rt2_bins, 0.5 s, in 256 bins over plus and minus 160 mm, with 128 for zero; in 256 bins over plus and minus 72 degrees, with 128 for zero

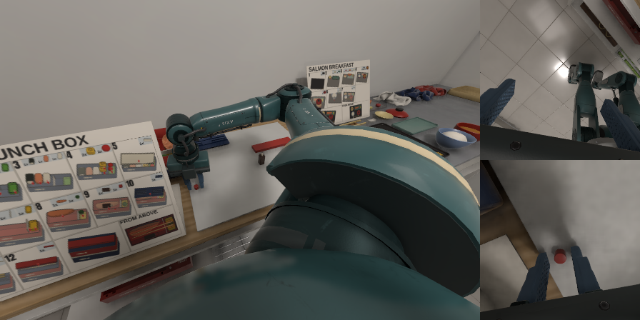R 399 -249 26, 0 0 -100, -66 -75 0, 29. L 273 331 223, 0 0 -100, 0 -100 0, 110. Base. Head -53 42. Camera 80 -67 439, 45 -59 -67, -80 -60 0

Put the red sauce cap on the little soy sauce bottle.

0 128 128 127 128 128 128 251 128 128 128 128 128 128 0 128 128 128 128 128
